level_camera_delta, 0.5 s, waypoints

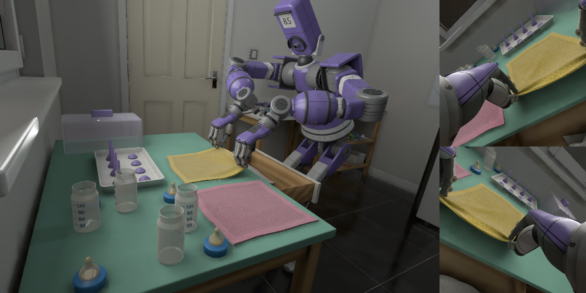R 24 314 1008, -6 100 -3, -89 -6 -44, 2, tips 16 43 121, 20 60 125, 4 60 125, -13 55 122. L 105 315 833, -6 100 -3, 88 6 47, 1, tips 17 -43 122, 22 -60 126, 4 -57 125, -12 -53 122. Base. Camera 1142, 2 30 95, 100 -7 0

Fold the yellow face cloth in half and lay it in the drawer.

R498461499502498497498t502520490i500483493m501492497r500500500 L500460500502500497499t502477488i498519492m501509496r500500500 B500500500
